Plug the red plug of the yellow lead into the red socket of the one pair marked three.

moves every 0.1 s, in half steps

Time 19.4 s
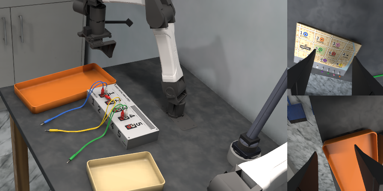C534 R489698600501600501550500414075 L564698375500600501552501415075

R500500500500500500496
R497494489500508504500
R496484472502522513488
R496474453502538520500
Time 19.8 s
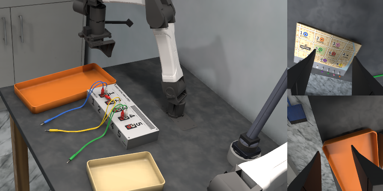C534 R489698599500600501547501412063 L564698375500600501552501415075

R498464433502550527493
R500456423505556531500
R503456422509560531494
R508464425507564530500
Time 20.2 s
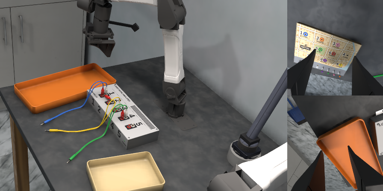C534 R491692589488599505527508404050 L564698375500600501552501415075

R510474426508566529493
R513480428508566529500
R513482428508566529494
R511484427507568530500
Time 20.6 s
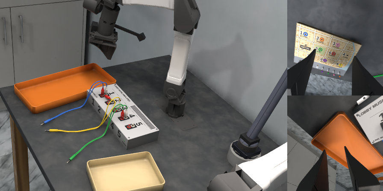C534 R493689578479597512500512401037 L564698375500600501552501415075

R510484429507568530494
R510488429506570532500
R510494429506570532493
R512496430506570532500
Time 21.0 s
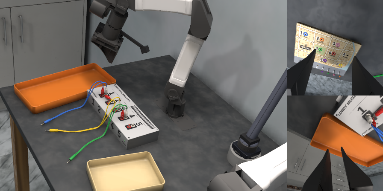C534 R496688566471593521473513405024 L564698375500600501552501415075

R511498432506570532496
R514502434507572530500
R519508437507574530500
R521514438507574530500
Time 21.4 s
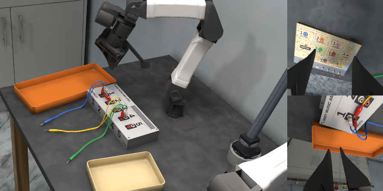C534 R498688554466589531449510415020 L564698375500600501552501415075

R520520440506574532500
R514530443507570530500
R509544447508566529500
R499556455508558526500
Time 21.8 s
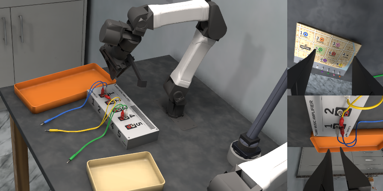C534 R500692543464584541429503430020 L564698375500600501552501415075

R490566466505548522500
R488566481506538518500
R486554496503526514500
R488538504504516509500
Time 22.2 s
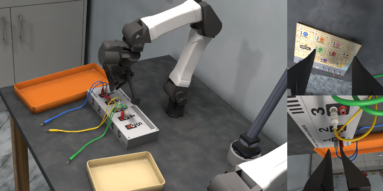C534 R500701539468582548419502442020 L564698375500600501552501415075

R491522506
hold
R497508505503504502500
hold
hold
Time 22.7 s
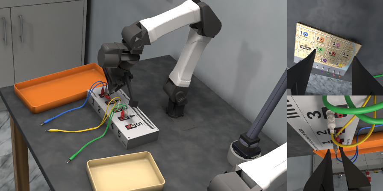C534 R499703540467581548418500443020 L564698375500600501552501415075

R491516499495496497500
R484528495487492494500
R476540497483490494500
R472550504481492493500
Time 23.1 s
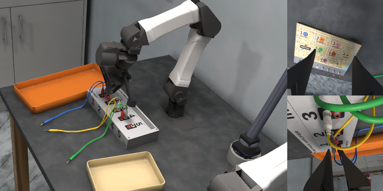C534 R497705540468583545418499443020 L564698375500600501552501415075

R477550507483494494500
R483546508489496495500
R491538506493498496500
R498530503
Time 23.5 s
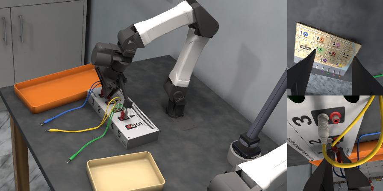C534 R495710542469586541418498443020 L564698375500600501552501415075

R501522503498498496500
hold
R505514503
hold
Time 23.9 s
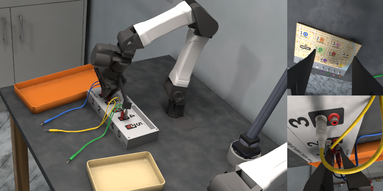C534 R495711542469586541418497443020 L564698375500600501552501415075

hold
hold
hold
hold
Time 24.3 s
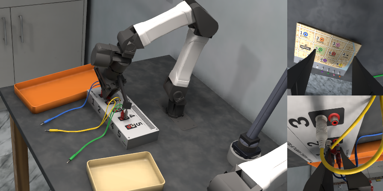C534 R494711542469586541418497443020 L564698375500600501552501415075

R506512501499500495497
R506512501499500495496
R506512501
hold
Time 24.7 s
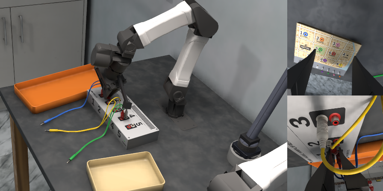C534 R495711543469586541418497443016 L564698375500600501552501415075

hold
hold
R504512500500498496497
R504512500500498496496
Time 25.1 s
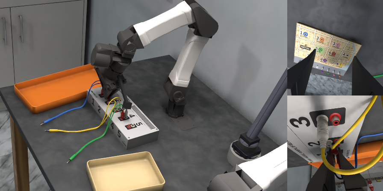C534 R495711543469586541418498443013 L564698375500600501552501415075

hold
hold
R506492494497486493500
R505476489496472491500
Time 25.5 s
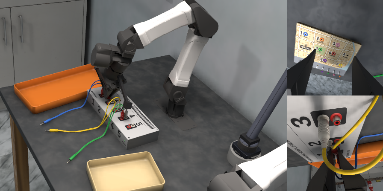C534 R495711543469586541419499442013 L564698375500600501552501415075

R504468486494456487500
R499464483493446484500
R498474485493442481497
R499486486493440477500
